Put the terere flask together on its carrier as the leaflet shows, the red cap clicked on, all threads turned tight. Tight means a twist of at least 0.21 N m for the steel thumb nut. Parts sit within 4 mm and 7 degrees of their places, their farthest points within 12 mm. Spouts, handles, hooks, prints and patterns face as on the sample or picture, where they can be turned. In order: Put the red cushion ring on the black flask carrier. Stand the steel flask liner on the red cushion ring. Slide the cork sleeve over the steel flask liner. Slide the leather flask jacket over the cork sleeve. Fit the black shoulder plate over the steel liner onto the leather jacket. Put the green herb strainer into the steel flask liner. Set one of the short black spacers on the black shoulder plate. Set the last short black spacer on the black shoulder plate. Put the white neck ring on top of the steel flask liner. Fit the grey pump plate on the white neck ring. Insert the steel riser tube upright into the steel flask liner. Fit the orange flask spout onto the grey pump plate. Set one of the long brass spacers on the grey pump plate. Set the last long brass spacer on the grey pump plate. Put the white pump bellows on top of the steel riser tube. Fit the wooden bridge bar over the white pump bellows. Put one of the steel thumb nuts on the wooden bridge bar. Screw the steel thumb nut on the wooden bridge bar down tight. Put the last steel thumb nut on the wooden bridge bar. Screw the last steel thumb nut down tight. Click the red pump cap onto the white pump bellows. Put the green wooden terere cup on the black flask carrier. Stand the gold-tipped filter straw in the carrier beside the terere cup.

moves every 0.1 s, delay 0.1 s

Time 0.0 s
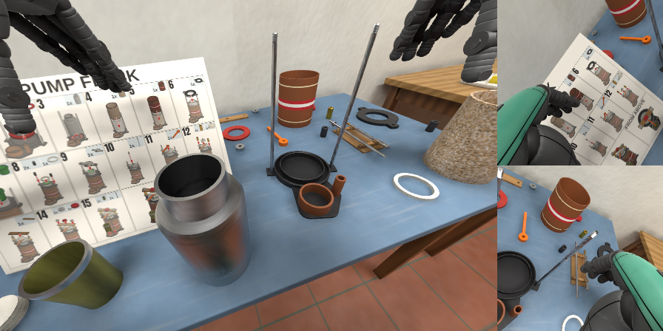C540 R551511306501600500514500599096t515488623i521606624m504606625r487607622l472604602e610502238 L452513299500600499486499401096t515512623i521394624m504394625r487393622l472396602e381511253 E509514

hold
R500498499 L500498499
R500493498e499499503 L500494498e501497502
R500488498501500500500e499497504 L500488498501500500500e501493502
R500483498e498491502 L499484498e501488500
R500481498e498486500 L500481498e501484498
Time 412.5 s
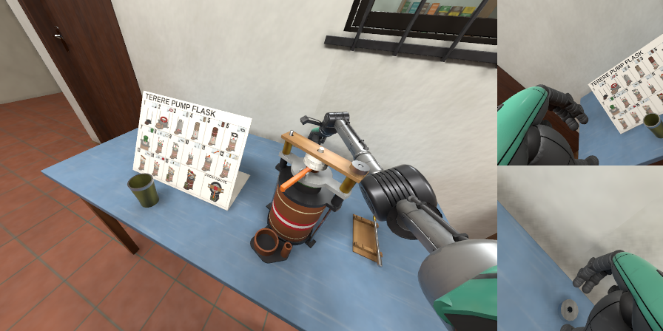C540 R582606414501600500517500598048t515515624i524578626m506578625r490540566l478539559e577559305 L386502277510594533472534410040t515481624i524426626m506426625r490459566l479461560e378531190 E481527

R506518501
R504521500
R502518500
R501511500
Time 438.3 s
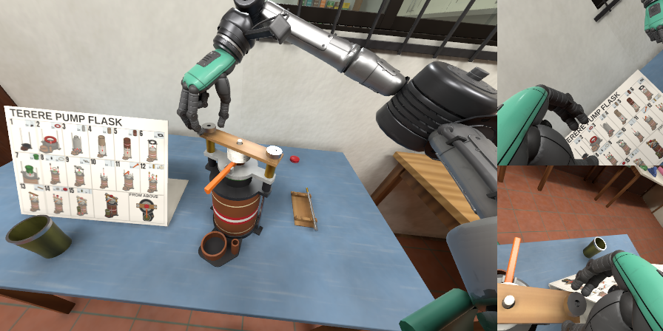C540 R483543334501600500426500433039t515520625i524573626m506574626r490540566l478539560e567518309 L386502277509594533472534410040t515481624i524426626m506426625r490459566l479461560e377531191 E481527

R500501500500463500500
R500500500500476500500e472497499
R500500500501489499500
R501499500
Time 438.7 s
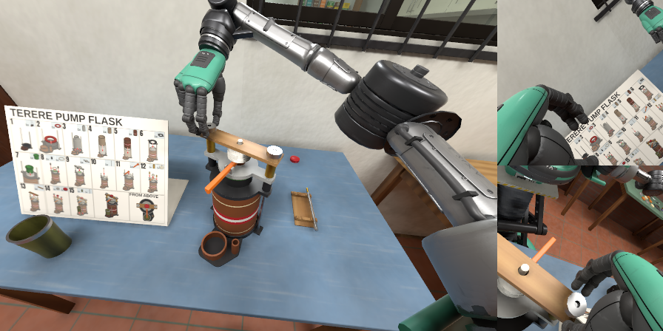C540 R482544334500600499463499407039t515520625i524573626m506574626r490540566l478539560e550519310 L386502277509594533472534410040t515481624i524426626m506426625r490459566l479461560e378531191 E481527

hold
hold
Rt500506500i499493500m500494500
hold
Rt500506500i500493500m500494500
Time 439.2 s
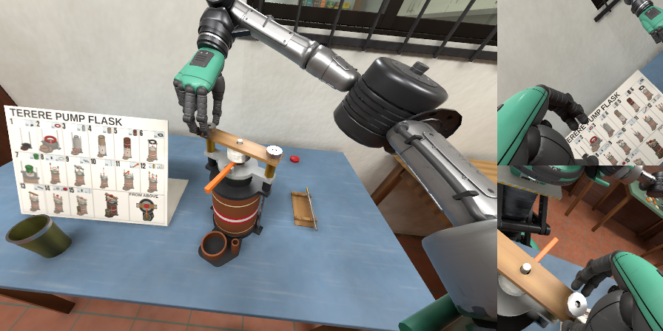C540 R482544334501600500464500407036t515521625i524571626m506572626r490540566l478539560e549519310 L386501277510594533472534410040t515481624i524426626m506426625r490459566l479461560e377531191 E481527

Rt500505500i500493500m500494500
Rt500505500i500498500m500494500
Rt500500499i500499499m500497500
Rt500509498i499493498m500496498r500500499l501501499
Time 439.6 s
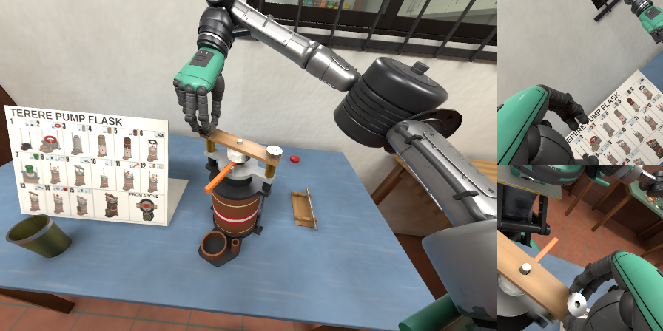C540 R482543334501600500464500407024t515527625i524566626m506565626r490540566l478539560e549519310 L386502277510594533472534410040t515481624i524426626m506426625r490459566l479461560e378531191 E481527

Rt501516495i499489497m500493496r500500497l501500497
Rt501516495l501500497
Rt502516496i498489497m500493497r500500497l501500497
R501500500500506500500r500500497l501501497
R501499500500516500500
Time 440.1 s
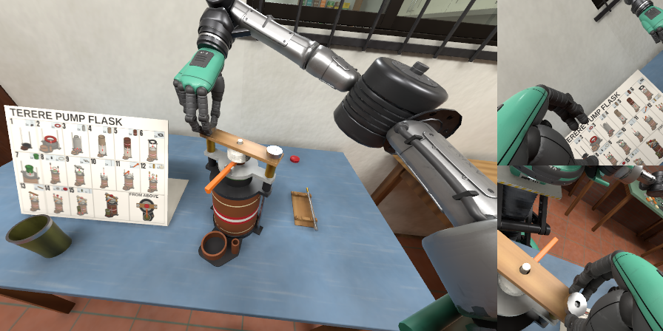C540 R482544334501600500464500407022t515528624i524565626m506564625r490540563l479539557e550519310 L386502277510594533472534410040t515481624i524426626m506426625r490459566l479461560e378531191 E481527

R501499500500530500500t503516495r500500497l500500498e534501500
R502500500500543500500t503519495i498488497m500491497l500500498
R502500500500550501500t503521493i498487496m500490496r500501497l500500498e554497493
R502500499500553501500t504521493i498486496l500501498
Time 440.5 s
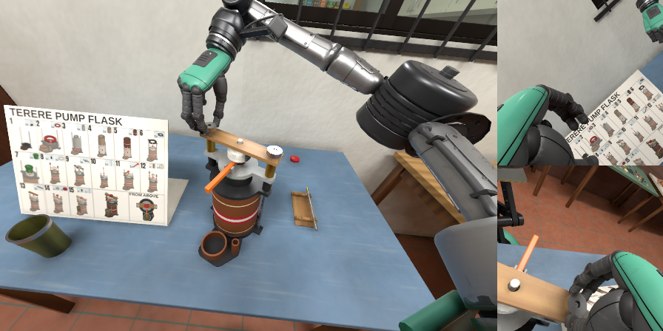C540 R483544334501600500430501428021t514528624i524564626m506565625r490540559l479540554e562519310 L386501277510594533472534410040t515481624i524426626m506426625r490459566l479461560e378531191 E481527

R502500499500553501500
R501500498500553500500r500501499l500501499e537485483
R501500498500553500500
R501499497501553500500
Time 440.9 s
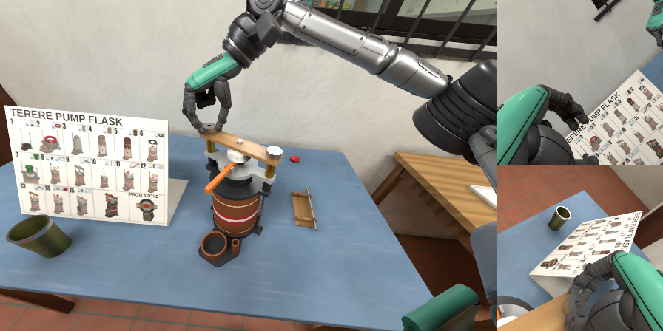C540 R483544334501600499400501496021t514529624i524564626m507565625r490541557l478541552e580515304 L386502277510594533472534410040t515481624i524426626m506426625r490459566l479461560e378531191 E481527

R501500497501553500500t505521493r499501499l500501499e507473485
R500500497500553500500
R499499497500553500500
R499499497500553500500e472469494
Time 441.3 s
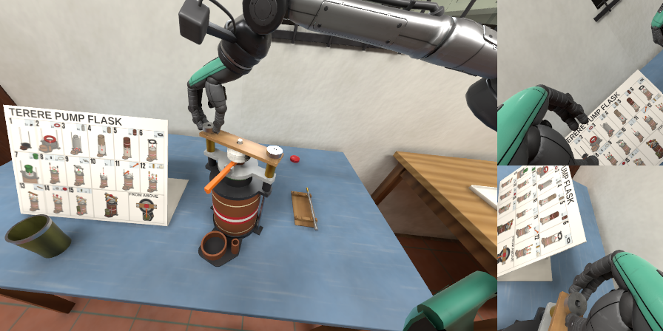C540 R483544333500600499425501566021t514529624i525565626m507565625r490542556l478542551e584505298 L386501277510594532472534410040t515481624i524426626m506426625r490459566l479461560e377531191 E481527

R499499497501553499500
R498500497501554499500e455471494
R498500498500554499500
R498499498500553499500t506520494i497485495m499489496r500501500
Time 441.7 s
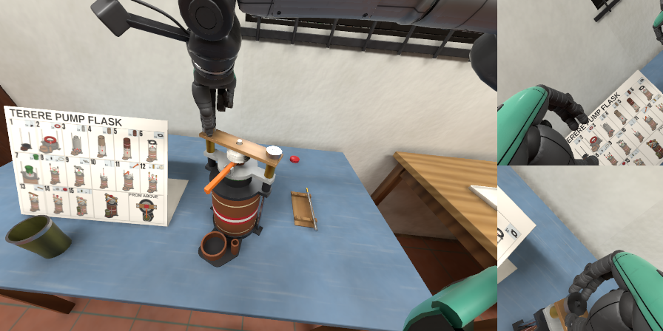C540 R483544333500600500492500600021t515529624i525565626m507565625r490542556l478542551e570493296 L386502277509594533472534410040t515481624i524426626m506426625r490459566l479461560e377531191 E481527

R498499499500553499500e447490495
R500499499500554499500m499486495
R501500498500549499500i497490496m499485494
R500499497500538499500e466504498
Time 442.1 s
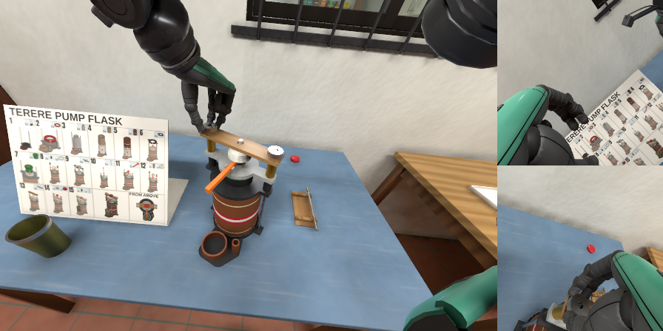C540 R482544334500600500564500577018t518531624i524562626m506566626r490543556l478542551e550489295 L386502277510594532472534410040t515481624i524426626m506426625r490459566l479461560e378531191 E481527

R500499497500524499500t499518494m500488495
R500499496500511500500
R500499497499504500500t497518494
R500499497
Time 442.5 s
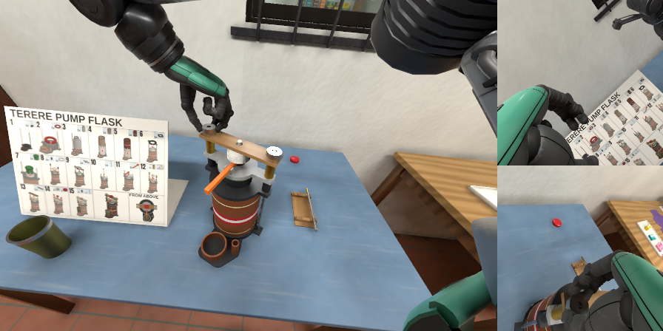C540 R482544334500600501588499548018t520531624i525562625m505565625r490543556l478542551e540491295 L386502277510594533472534410040t515481624i524426626m506426625r490459566l479461560e378531190 E481527

hold
R500499497500499500500t498509498i499494499m500494498
R501499499t501500500i500500501m500499500
R501499499500496500500t500499500i500501500m500501500
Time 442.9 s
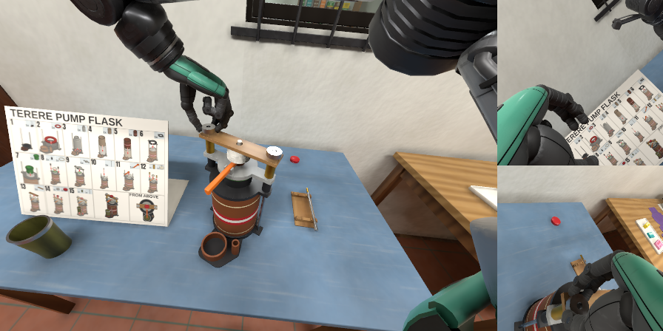C540 R482544334500600500588500547019t520530624i525562626m505565625r490543556l478542551e540491295 L386502277510594532472534410040t515481624i524426626m506426625r490459566l479461560e378531190 E481527

R501499499500491500500t500499500i500502500m500502500
R500499499500481500500t499499499i500502499m500502499
R500499499500470500500t499498500i500502500m500503500
R501499498500459500500t497492500i500510499m500507500r500499502l500499503e535494499
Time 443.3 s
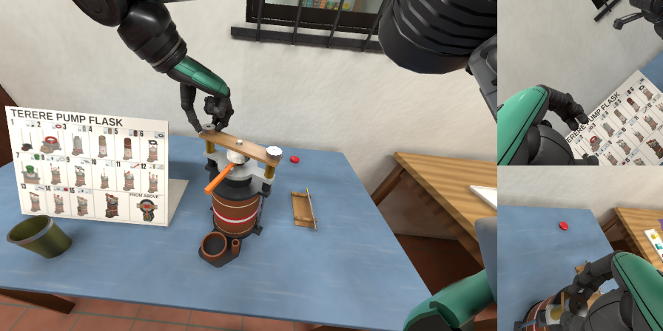C540 R482544334500600500580500559023t521528624i525565626m505567625r490543556l478542551e543490295 L386502277510594533472534410040t515481624i524426626m506426625r490459566l479461560e378531190 E481527

R502498498500451500500t495491500i499509499m501506500r500498506
R502498498500446500500t496494500i499506500m501503500r500500505l501498506
R501498499500445500500t497498500i499501500r500499503l500499503e553512504
R502500500500445500500r500500502l500500503
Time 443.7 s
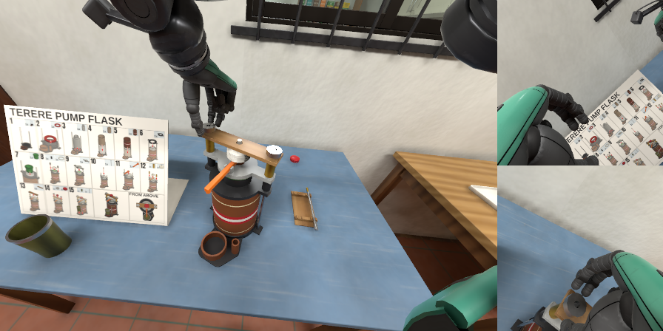C540 R482543333500600499525500597039t516520624i524574625m506574625r490541561l478540554e561490296 L386501277510594533472534410040t515481624i524426626m506426625r490459566l479461560e378531191 E481527

R501500500500444501500t499501500r500500502l500500502e548525504
R501501500500444501500r500500502
R501500501500445501500r500500502l501500501
R501500502499445500500r500500502l501500501e519531508
